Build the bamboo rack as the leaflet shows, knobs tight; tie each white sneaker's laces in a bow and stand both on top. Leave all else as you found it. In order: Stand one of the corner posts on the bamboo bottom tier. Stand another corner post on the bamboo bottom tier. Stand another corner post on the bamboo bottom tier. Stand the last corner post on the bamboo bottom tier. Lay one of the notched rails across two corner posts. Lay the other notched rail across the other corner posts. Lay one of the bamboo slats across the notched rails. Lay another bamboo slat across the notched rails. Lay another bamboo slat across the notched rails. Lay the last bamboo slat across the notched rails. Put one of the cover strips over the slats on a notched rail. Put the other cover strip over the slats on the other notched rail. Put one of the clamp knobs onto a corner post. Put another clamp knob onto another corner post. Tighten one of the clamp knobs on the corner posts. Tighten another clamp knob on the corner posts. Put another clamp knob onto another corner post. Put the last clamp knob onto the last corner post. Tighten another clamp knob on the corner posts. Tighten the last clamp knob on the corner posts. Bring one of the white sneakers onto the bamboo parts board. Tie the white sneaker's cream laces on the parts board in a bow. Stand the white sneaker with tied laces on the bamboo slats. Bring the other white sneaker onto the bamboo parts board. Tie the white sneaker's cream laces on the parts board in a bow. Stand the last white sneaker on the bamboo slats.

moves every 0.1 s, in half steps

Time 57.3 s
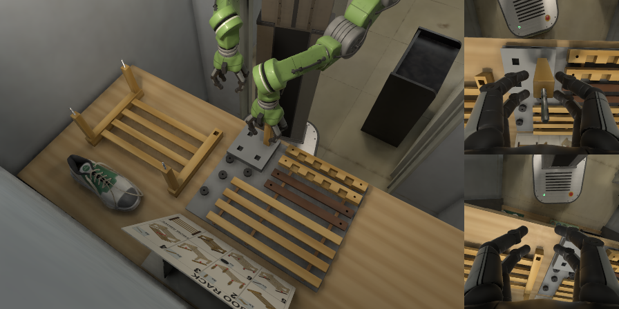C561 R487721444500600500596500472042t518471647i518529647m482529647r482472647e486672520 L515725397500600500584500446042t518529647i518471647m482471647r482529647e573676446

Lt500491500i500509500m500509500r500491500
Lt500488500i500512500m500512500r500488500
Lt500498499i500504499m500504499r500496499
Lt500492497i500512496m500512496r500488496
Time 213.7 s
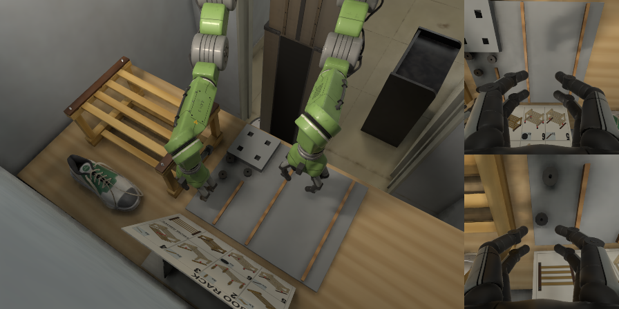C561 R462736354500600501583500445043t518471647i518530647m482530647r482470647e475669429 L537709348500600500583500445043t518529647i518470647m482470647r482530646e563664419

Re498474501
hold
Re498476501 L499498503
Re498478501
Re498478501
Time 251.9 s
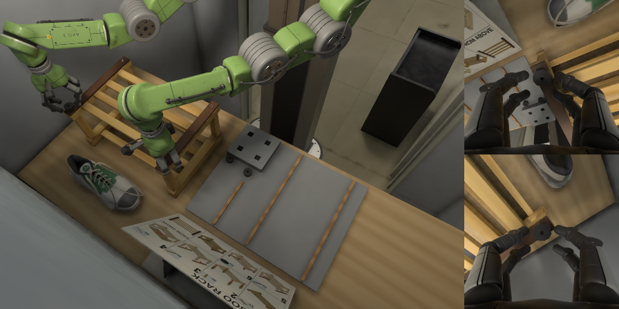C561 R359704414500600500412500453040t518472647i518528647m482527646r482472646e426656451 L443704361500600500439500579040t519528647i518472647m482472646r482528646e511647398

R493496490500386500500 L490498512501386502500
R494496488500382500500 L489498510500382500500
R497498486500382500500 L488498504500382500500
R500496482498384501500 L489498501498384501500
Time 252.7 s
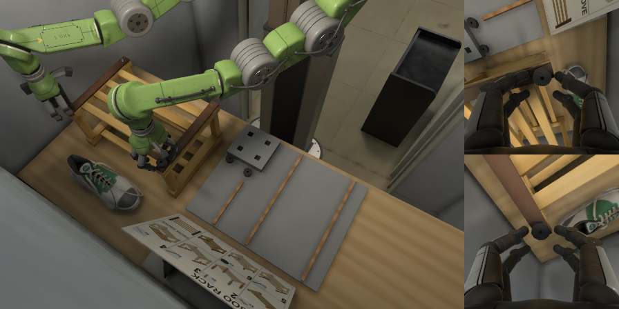C561 R357704408501600500548500412040t518472647i518528647m482528646r482472646e423649447 L437704362500600500422500438040t519528647i518472647m482472646r482528646e506650397

R520498490500382500500 L495496487500382500500
R519496493500382500500 L497496486499382503500
R521498498500384500500 L502498486499384503500
R521496502498384501500 L506498486500384500500
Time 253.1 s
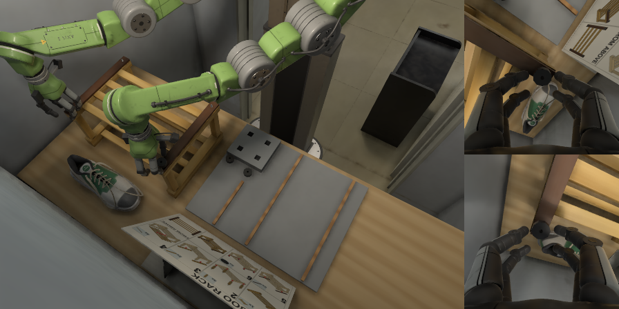C561 R360703406500600500599500490040t518472647i518528647m482528646r482472646e426649446 L436704359500600500507500400040t519528647i518472647m482472646r482528646e504650395

R523498506500382500500 L509498486500382500500
R522498507500384500500 L511498487498384501500
R519496510500384500500 L515498490499384503500
R516498514500384500500 L519498493499382503500
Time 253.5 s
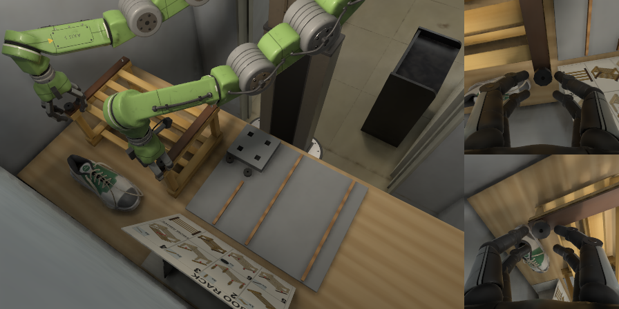C561 R363703406500600500580500560040t518472647i518528647m482528646r482472646e429650448 L437704356500600500573500431040t519528647i518472647m482472646r482528646e504651394

R513498516500382500500e509484509 L520498494500382500500e505510497
R509498518500382500500 L520498499500384500500
R506496520500384500500 L519498502500384500500
R504498521500384500500 L521500505500384500500
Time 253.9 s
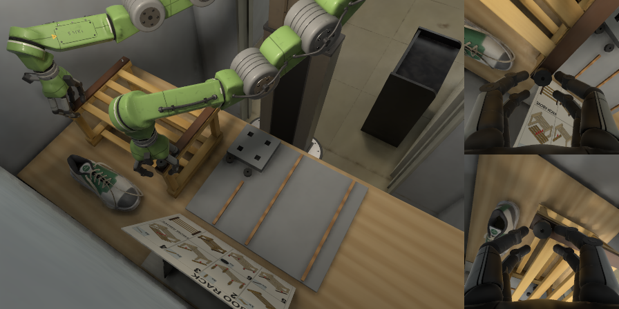C561 R365703410500600500497500600040t518472647i518528647m482528646r482472646e431647451 L440704355500600500598500520040t519528647i518472647m482472646r482528646e506654394

R498498519500386500500 L518498509501384502500
R497498515500396500500 L516498510498394501500
R498496510500434500500 L512498505500434500500
R502498504 L506498503500476500500
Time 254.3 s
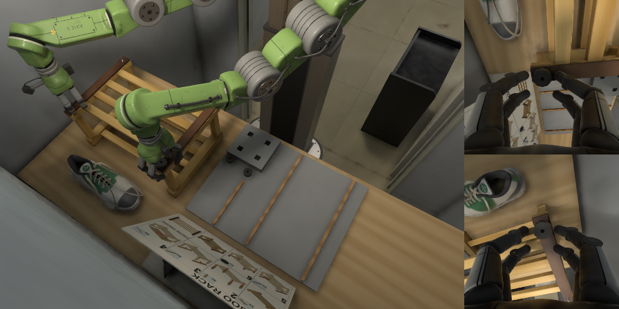C561 R364703413500600500433500574040t518472647i518528647m482528646r482472646e431644452 L443704356500600500561500579040t519528647i518472647m482472646r482528646e508658395

hold
hold
Rt500503500i500496499m500498500r500502500 Lt500497500i500503500m500502500r500497500
Rt500505500i500494499m500492500r500508500 Lt500495500i500508500m500508500r500492500
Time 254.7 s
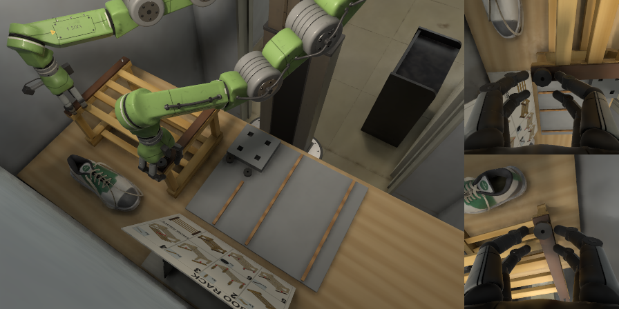C561 R364704413500600500432500573040t518472647i518528647m482528646r482472646e431644452 L443704356500600500560500580040t519528647i518472647m482472646r482528646e508658395

Rt500505500i500494500m500494500r500506500 Lt500495500i500510500m500510500r500495500
Rt500505500i500495500m500495500r500505500 Lt500495500i500505500m500505500r500495500
Rt500505500i500501500m500495500r500505500 Lt500495500i500504500m500504500r500495500
Rt500507498i500490497m500490497r500510497 Lt500495499i500507498m500507498r500492498
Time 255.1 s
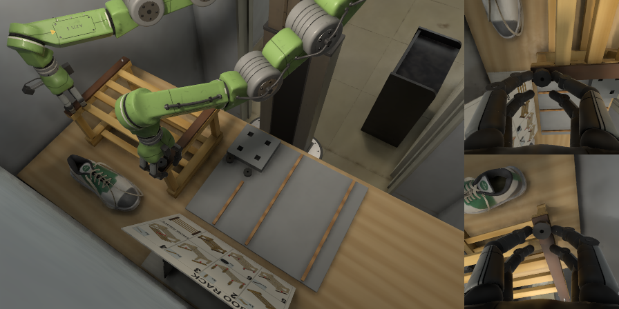C561 R364703413500600500432500574028t518479647i518523647m482521646r482479646e431644452 L443704356500600500560500580026t519522647i518479647m482480646r482521647e508658395

Rt500516493i500475490m500477490r500523490 Lt500487495i500520492m500519493r500482493
Rt500522489i500464482m500469483r500531483 Lm500517493r500484493
R504496500500504500500t500519491i500469486m500480490r500520490 L504498500500504500500t500487495i500518493
R505496497498526501500t500519492i500471488m500487495r500513495 L501498497500526500500t499489497i500515495m500502500r500498500
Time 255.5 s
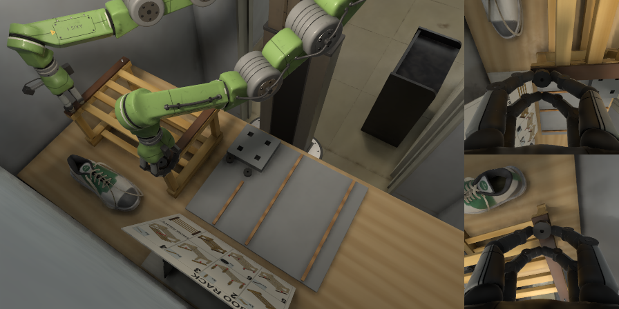C561 R364704413501600500433500574023t518481646i518521646m482505640r482495640e431644452 L443704356500600500561500579022t519520646i518482646m482494641r482507641e508658395

R508496494499554503500t500513495i500479493m500495499r500505499 L498496496500554500500t499493498i500510497m500497502r500503502
R510496488500584500500t501506498i500489497m500503502r500497502 L495498494500584500500t500494498i500509497m500496502r500504502
R511496486500604500500i500488497r500497502 L492498493500606500500i500509498
R505496484500616500500t501507498r500498501 L489498497500616500500r500502501
